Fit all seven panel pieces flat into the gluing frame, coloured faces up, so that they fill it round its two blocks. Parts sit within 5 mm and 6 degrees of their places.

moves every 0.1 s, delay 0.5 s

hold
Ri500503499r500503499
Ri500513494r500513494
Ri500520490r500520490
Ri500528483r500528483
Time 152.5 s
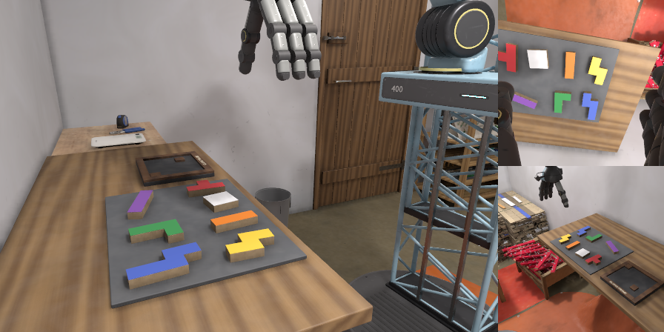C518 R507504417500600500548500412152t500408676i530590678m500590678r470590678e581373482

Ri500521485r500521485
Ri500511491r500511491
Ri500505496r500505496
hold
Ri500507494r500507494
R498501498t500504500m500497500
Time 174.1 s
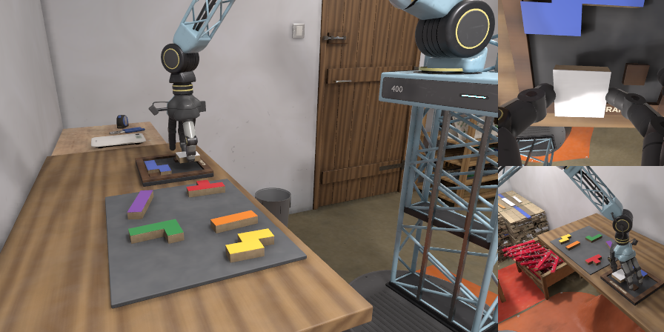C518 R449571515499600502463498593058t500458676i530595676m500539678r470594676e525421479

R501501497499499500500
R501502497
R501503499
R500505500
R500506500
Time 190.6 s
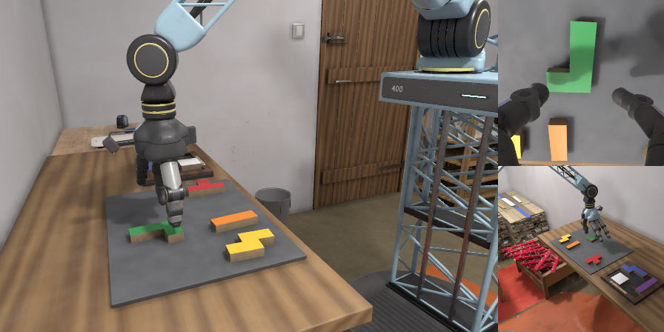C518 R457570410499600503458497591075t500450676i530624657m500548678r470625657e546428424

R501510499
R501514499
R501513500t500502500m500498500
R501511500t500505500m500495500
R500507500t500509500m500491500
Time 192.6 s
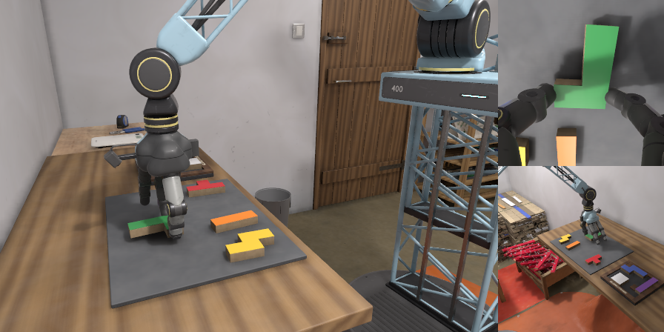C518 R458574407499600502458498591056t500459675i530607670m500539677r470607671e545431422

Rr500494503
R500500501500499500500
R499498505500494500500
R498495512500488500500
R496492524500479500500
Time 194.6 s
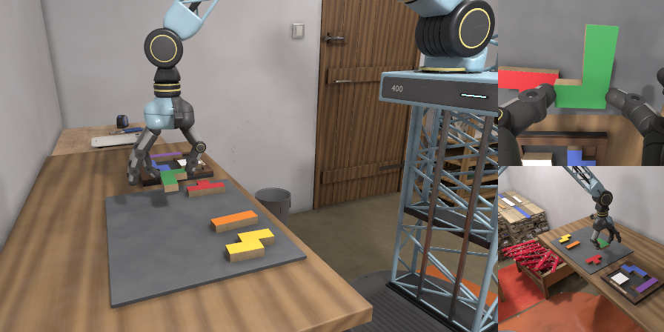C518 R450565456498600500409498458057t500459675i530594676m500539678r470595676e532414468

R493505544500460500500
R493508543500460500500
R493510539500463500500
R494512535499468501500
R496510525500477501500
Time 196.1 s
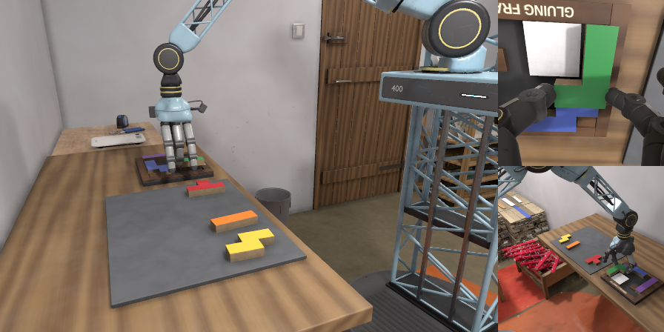C518 R442571503500600497537498407057t500459675i530594676m500539678r470595676e526424520

R499505500
R500505500
R499505501
R498504501
R498505501
R500505500
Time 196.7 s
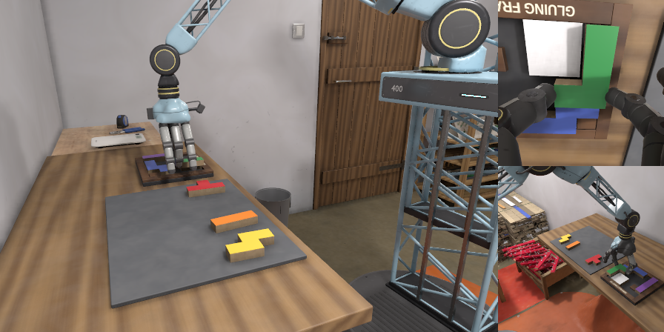C518 R442572503503600497538497407057t500459675i530594676m500539678r470595676e525426520

R501504500
R501503500
hold
hold
Rt500518496m500473493
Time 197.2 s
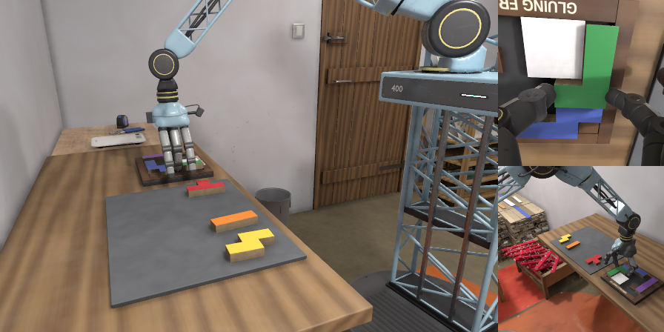C518 R441575503503600497538497407057t500459675i530594676m500539678r470595676e523428520

Rt500507499m500488498
Rt500499500m500500501
Rm500501500
hold
Rt500500499m500501500
Rt500498500i500504498m500502500r500504498
Rt500496500m500504500
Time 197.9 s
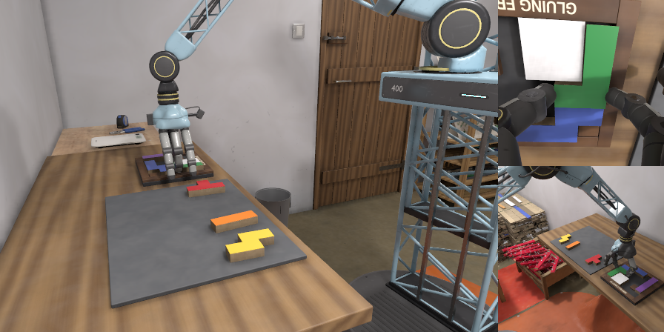C518 R441576503503600497538497407057t500459676i530594676m500539678r470595676e523429521

Rt500496500m500505500
Rt500497500
Rt500499500m500502500
hold
Rm500499500
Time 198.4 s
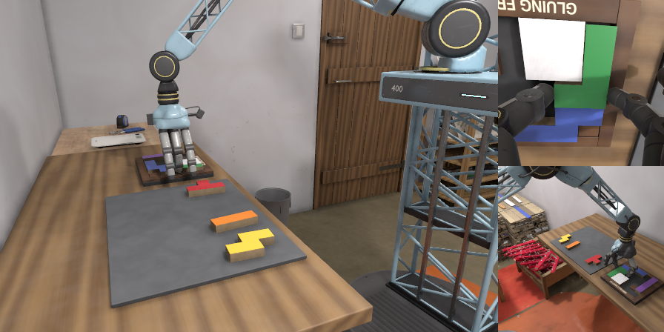C518 R441576503503600497538497407062t500456675i530595676m500541678r470595676e523429521

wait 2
R500495500
R500490500
R500483500i500510495r500511494
R501479498t500498500i500518490m500502500r500516490
R504477492500503500500t500496500m500504500r500516490
R508480484501507500500i500516489r500514490
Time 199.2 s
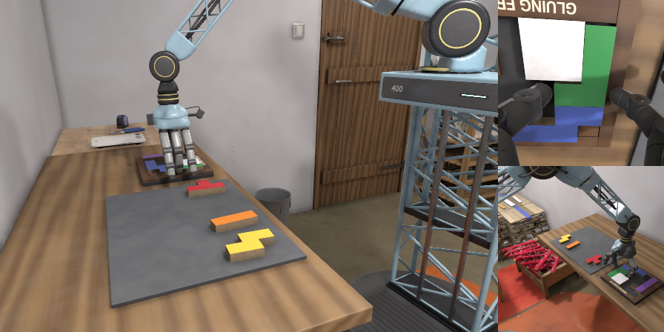C518 R441576503503600497538497407069t500453675i530598674m500545678r470598675e523429520

R514487469501513500500i500511492r500511492
R520494456500518500500r500508494
R525498448500521500500i500503497
R528499444500523500500
R528499443500524500500i500502498r500501499
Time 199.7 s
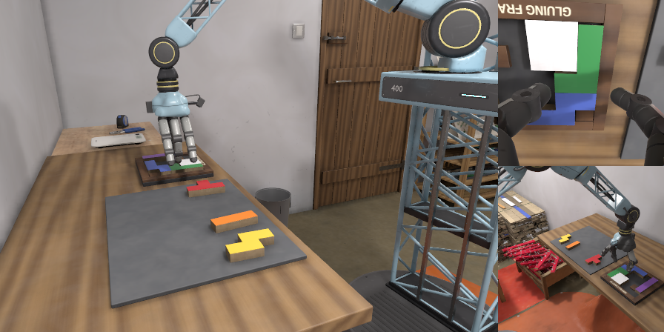C518 R443566501502600497535497406073t500451675i530614665m500547678r470614665e526423520

R527499442500523500500i500503497
R527500443500523500500
R527500443500524500500i500505496
R528500443500524499500r500502498
R527499442501523500500i500503497
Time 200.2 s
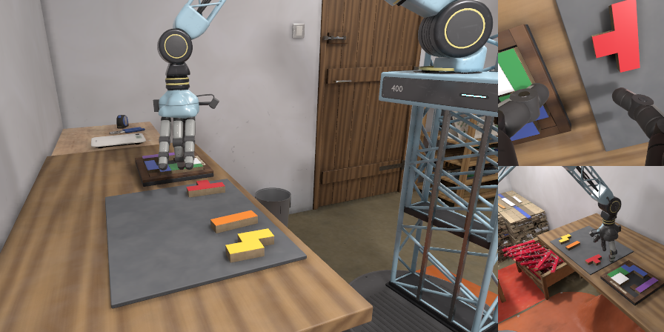C518 R454564476501600497499497400076t500450675i530621660m500548678r470623658e530413503

R527499443501523500500
R528500442500523500500
R527501443500524500500
R527502443500524500500
R527505443500523500500
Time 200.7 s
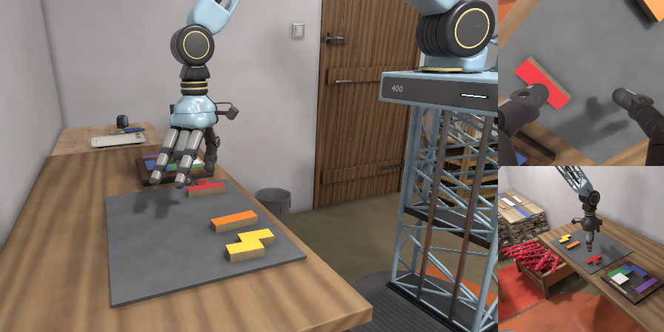C518 R469564445500600497456497410076t500450675i530625657m500548678r470623659e536406478

R526510444500523500500
R524513448500522500500
R522514453501519500500
R516510467500513501500
R510508481500508501500
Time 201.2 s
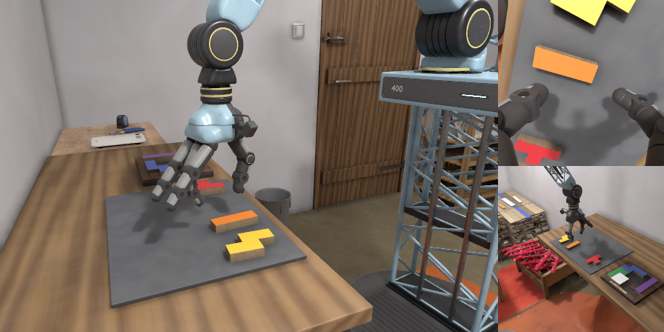C518 R483564414498600498422498438076t500450675i530625657m500548678r470623659e546405452

R504504493
hold
hold
R500499500
hold
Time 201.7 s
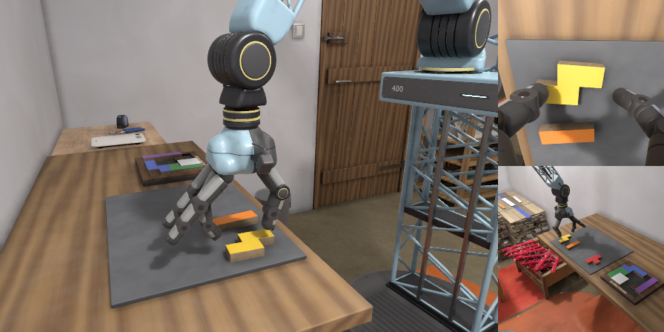C518 R494571390498600499406498467076t500450675i530625657m500548678r470623659e556410430

hold
R500505500
R500510499
R500514499
R500514499t500502500m500498500r500502498
R500510500499500500500t500505500m500495500
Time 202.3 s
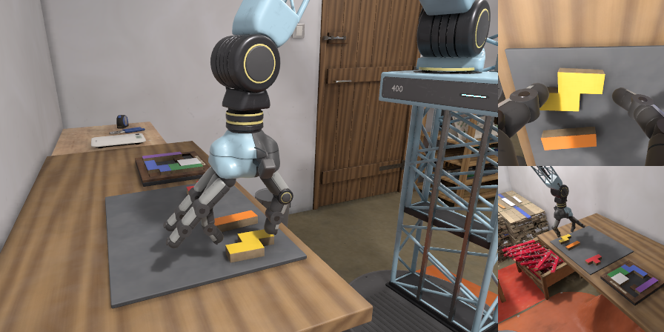C518 R494571389498600499405497469076t500450675i530625657m500548678r470623659e557411428

R500506501t500509500m500491500
R500503501t500511500m500489500
Rt500504500i500499501m500494499r500502498
Rt500510499i500493506m500485497r500499501
Rt500515497m500476494r500495504
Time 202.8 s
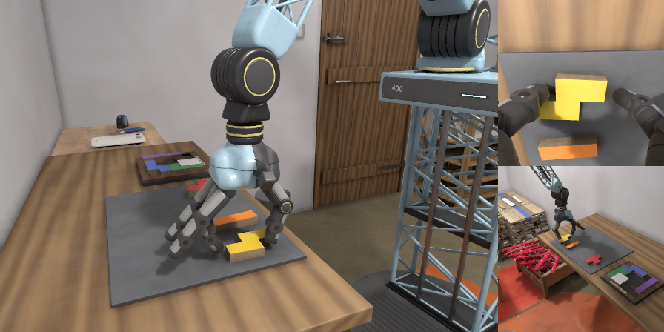C518 R494576389498600499405498469075t500450675i530625657m500548678r470623659e555415426

Rt500517496i500492506m500474493r500492506
R500499500t500519496i500492506m500473493r500492506
R500496500i500492506m500473493r500492506
R500492500i500492505r500492505
R500487500i500492505r500493505
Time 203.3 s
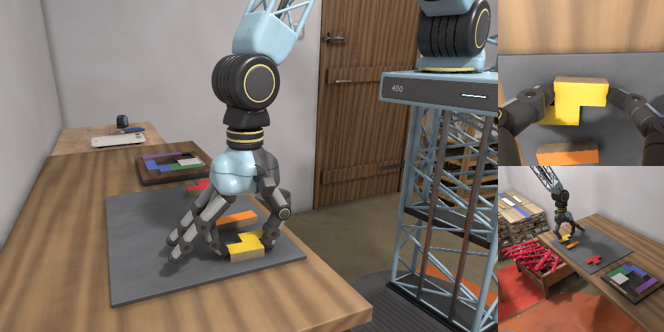C518 R494578389498600499405497469059t500457676i530623658m500540678r470621660e553416426

R500484500i500492505
R500485500i500492505r500496502
R500489501i500492505r500501499
hold
R500499500r500498501
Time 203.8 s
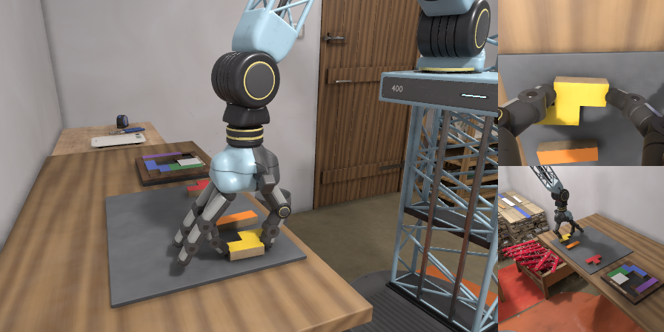C518 R494577389498600499405497469057t500459675i530610668m500539678r470609669e554414427

hold
hold
R497497507500505500500i500501499r500497502
R493495517500511500500
R487492531500520500500
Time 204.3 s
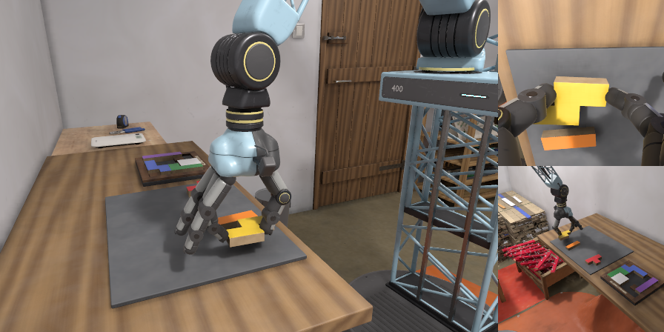C518 R494570389498600499405497469057t500459675i530599675m500539678r470606671e556411428

R482490543500528500500i500498501r500500499
R478490551500533500500
R477491555501535499500i500497501r500500499
R476494556501536499500r500496502
R476497556501537500500r500494503
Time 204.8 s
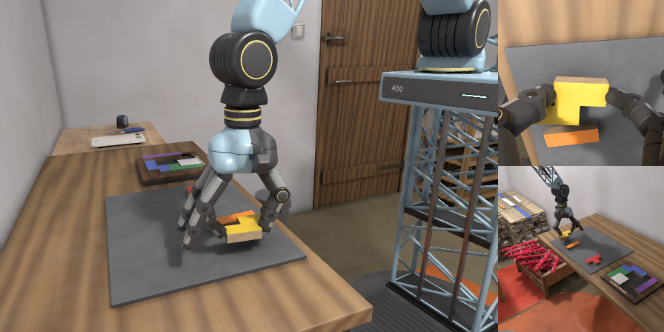C518 R493570392498600499403497476057t500459675i530598675m500539678r470602674e556410429

R476499556500537500500
R476499555500536500500
R476500556501536500500
R476500556501536501500
R476500555501536501500
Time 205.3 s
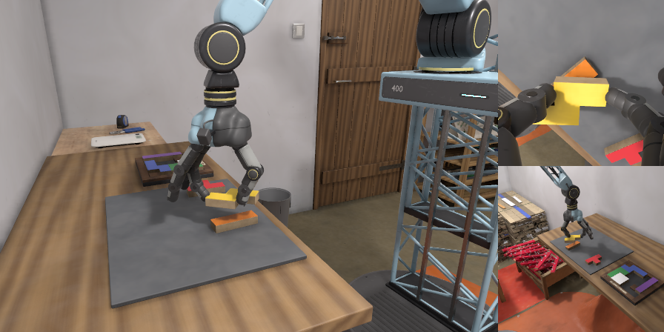C518 R482565418498600500406498535057t500459675i530595676m500539678r470600674e554406436

R476499556501536500500
R476500556501536500500
R476500556501537500500
R476500556500537501500
R476500556500536501500
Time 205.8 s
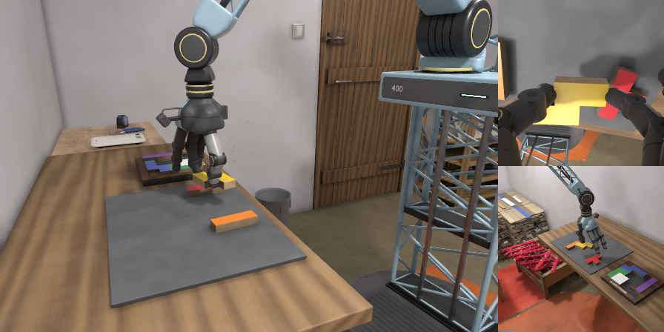C518 R469565448499600501450498587057t500459675i530595676m500539678r470595676e547409443

R476501557501536500500e478524513
R476502556501536500500e478526513
R476505555500536501500e476528517
R476507556500536501500
R478510552501534501500
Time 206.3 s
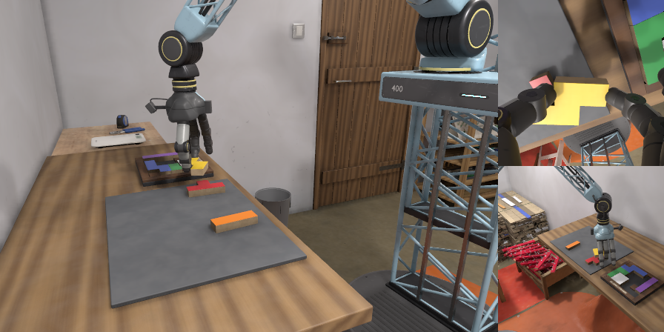C518 R456565478500600502517498599057t500459675i530595676m500539678r470595676e537417449

R481511545501529501500
R487509531500521501500
R492506520500513501500
R496503508
hold
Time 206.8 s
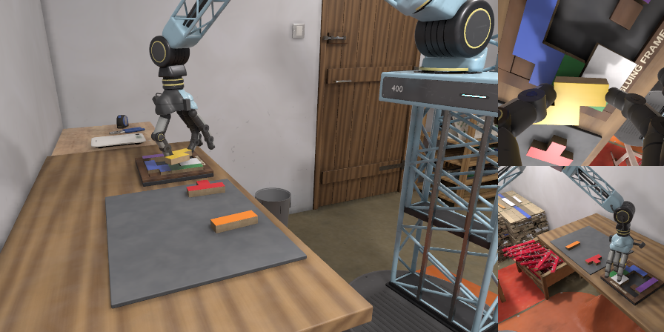C518 R444567509502600501575498566057t500459675i530595676m500539678r470595676e524432458

hold
R501499500500500500500
hold
hold
R500500498499500500500
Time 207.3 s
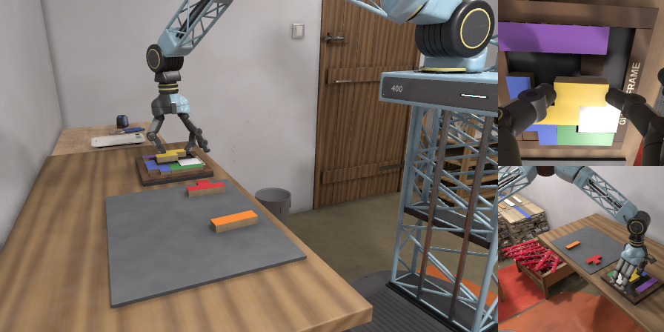C518 R437571524502600500593498537057t500459675i530595676m500539678r470595676e517442466

R501501496
R501503497499499499500
R500504498
R500506500
R500506500
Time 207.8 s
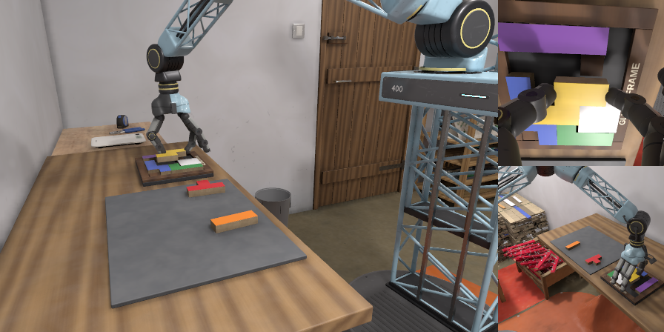C518 R437571524501600500593498537057t500459675i530595676m500539678r470595676e517442466

R500505499
R500504498
R500505498
R500505499
R501506500
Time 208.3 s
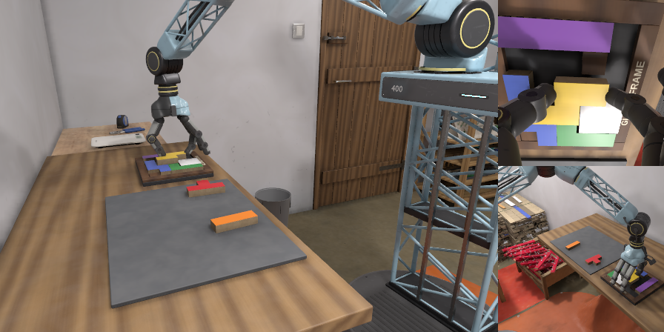C518 R438573523502600499593498538057t500459675i530595676m500539678r470595676e517443466

R502505501
R502504501
hold
hold
R500500500
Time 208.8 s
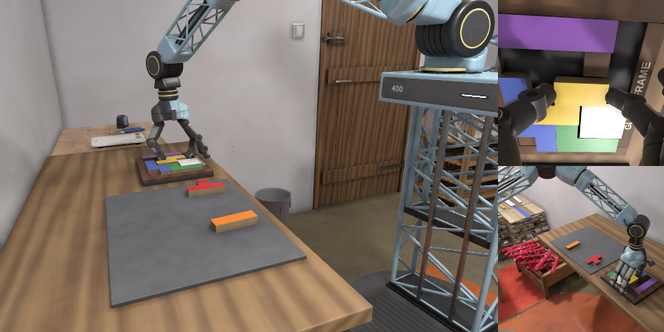C518 R437576522502600499593498538057t500459675i530595676m500539678r470595676e516444466

hold
hold
hold
hold
hold
Rt500510498m500485497
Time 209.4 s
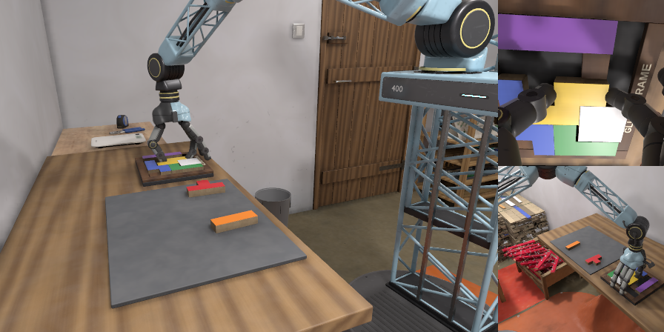C518 R438577522502600499593498538057t500459675i530595676m500539678r470595676e516445466

Rt500501500m500498500
Rt500499500m500501500
hold
Rt500499500
Rt500499500m500500499
Rt500496500m500503500
Rt500495500m500504500
Rt500496500i500502499r500502499
Rt500498500i500515492r500515492
Ri500517491r500517491
Ri500516490r500516490
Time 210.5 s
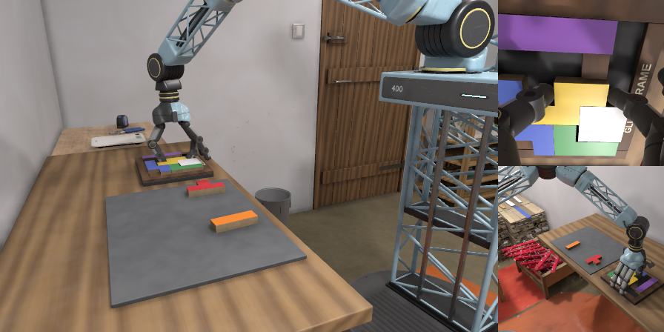C518 R438577522502600499593498538062t500456676i530595676m500542677r470595676e516445466

Ri500515489r500513490
Ri500512490r500511491
Ri500509493r500510492
R500498500
R500493500i500502498
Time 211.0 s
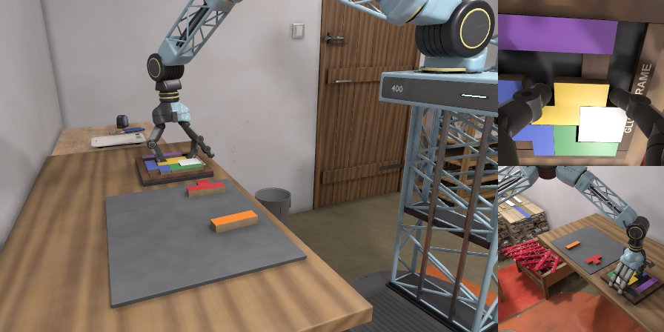C518 R438577522502600499593498538069t500453675i530610669m500545678r470610669e516445466

R500487500
R500481500i500501499
R501478499500498500500t500497500i500504496m500503500
R503478495500493500500t500493500m500507500
R505483489500485500500t500490500m500510500
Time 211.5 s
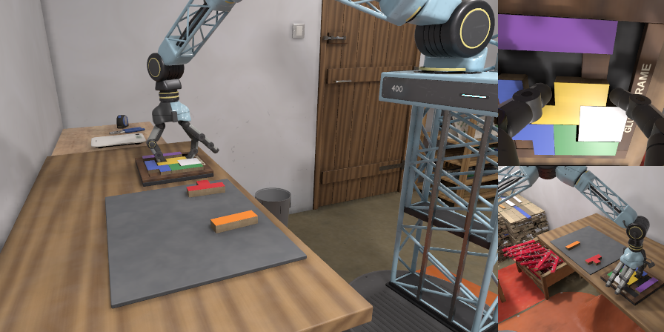C518 R438577522502600499593498538069t500453675i530625657m500545678r470624657e516445466

R508490483500475500500t500488500m500511500
R512495478500467500500t500488500m500511500
R514498475500462500500t500489500m500510500
R514500473500460499500
R514500473500460499500
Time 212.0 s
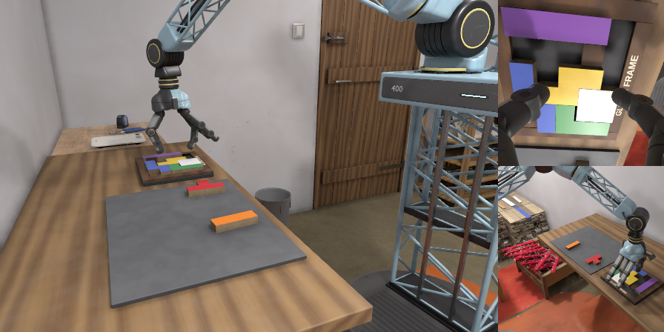C518 R439567521502600499590499544077t500449676i530622659m500549678r470625657e519438466

R514500473500460500500
R515499474500460500500e512482498
R515499474500460500500e511483499
R514500473499460500500e511483502
R514500473499460500500e510484504
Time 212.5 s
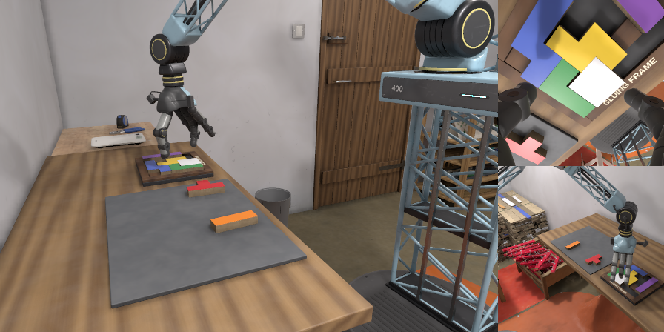C518 R445565508502600501544498590106t500435676i530622660m500563678r470625657e525427463

R514500474500460499500e510485506
R514500474500460499500e509485507
R514499474499460500500e509486507
R514500473499460500500e508487508
R515501473499460500500e507489509
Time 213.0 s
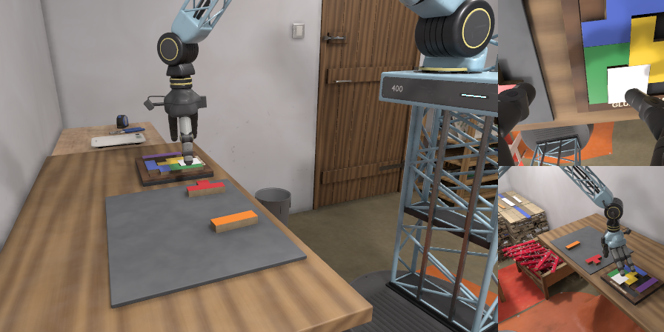C518 R452565494500600502471498596107t500434676i530622660m500564678r470625657e531417463

R514503474499460499500
R514506475499460499500
R513509475499461500500
R513511477499464500500
R511510480500471500500
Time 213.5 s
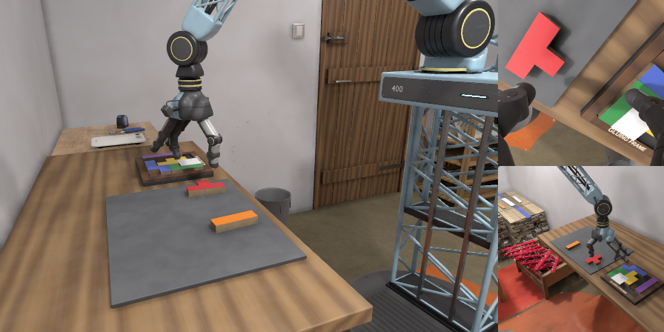C518 R460565480498600501413498549107t500434676i530622660m500564678r470625657e536410466

R507508487500481500500
R504505493499490500500
hold
hold
R500500499
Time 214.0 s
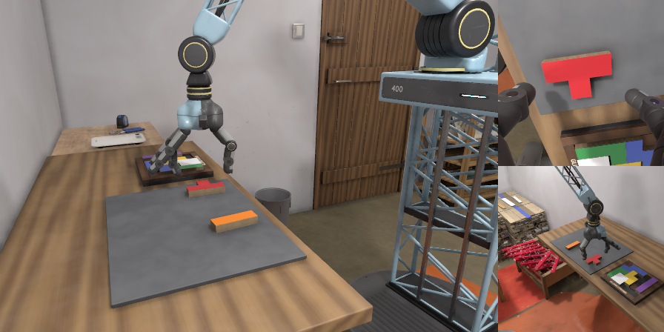C518 R467569467498600500402498480107t500434676i530622660m500564678r470625657e537407470

hold
hold
hold
hold
hold
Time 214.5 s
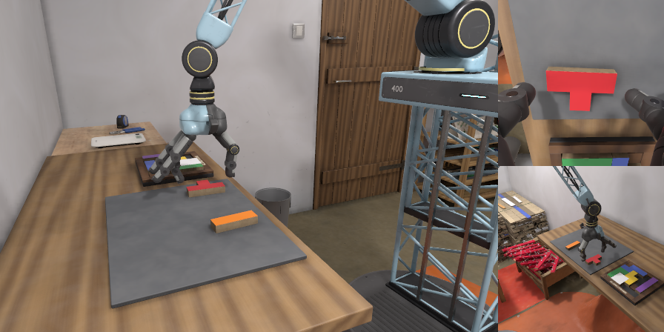C518 R468571464498600499405498467107t500434676i530622660m500564678r470625657e536408472

R500505501
R500510501501500499500
R500514500
R500514499t500507500i500503497m500497500
R500510500t500510500m500494500
R500506501t500508500m500491500
R500503500t500503500m500494500
Rt500504500m500494500
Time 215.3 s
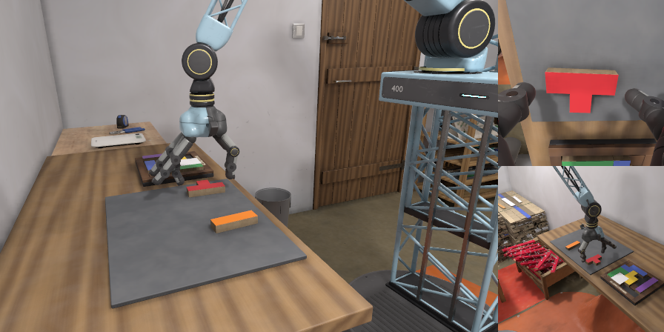C518 R468573464499600499405498468107t500434676i530622660m500564678r470625657e535409471

Rt500498500i500503497
Rt500502500i500500499m500489500r500495504
Rt500507501i500496503m500483500r500493506
Rt500509500i500494505r500493506
Rt500514500i500495504m500483499r500492506
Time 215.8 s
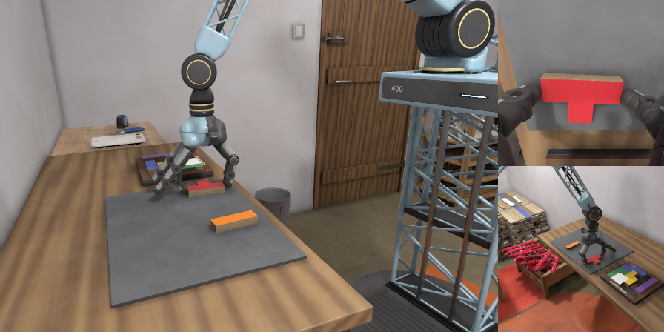C518 R468578464499600500405499468093t500441676i530621660m500558678r470625657e533413470

Ri500496503r500492506
R500497500r500492506
R500493500t500512500i500497502r500492505
R500487500m500482498r500492505
R501484500
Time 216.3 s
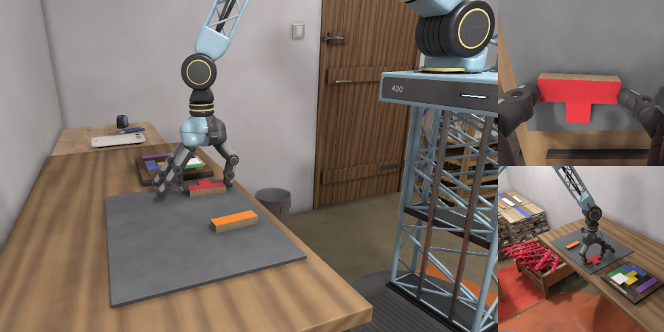C518 R468578464499600500405499468090t500440676i530613667m500553678r470618663e533413470

R500486500i500499501r500493504
R500490500
R500495500
hold
Rr500498501
